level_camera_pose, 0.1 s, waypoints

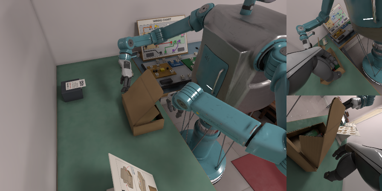R -102 578 710, -31 94 -13, 29 -4 -96, 59, tips 15 10 124, 21 84 125, 4 84 125. L 144 534 485, 10 99 4, 32 1 -95, 25, tips 15 -27 124, 21 -67 125, 4 -66 125. Base. Camera 728, 1 67 74, 100 -1 0
R475645428469594487529496404059t500500500i500500500m500500500 L536633371510599504532501405025t500500500i500500500m500500500 B500500500

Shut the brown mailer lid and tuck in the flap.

R475655405486599495526498403059 L536623391547587516532501405025m500501499
